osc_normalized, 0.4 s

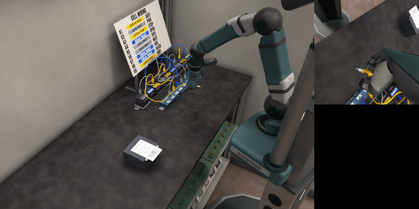R 493 13 149, 34 -54 -77, -28 73 -63, 2, tips 18 34 106, 20 56 108, 6 45 63. Base. Camera -303 957 1027, 59 -51 -63, -66 -76 0

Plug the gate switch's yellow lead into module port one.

[0.138, 0.300, 0.069, 0.257, -0.653, -0.234, 1.00, 0.005, 0.026, -0.013, 0.006, -0.021, -0.015, 0.000, 0.000, 0.000, 0.000, 0.000, 0.000]
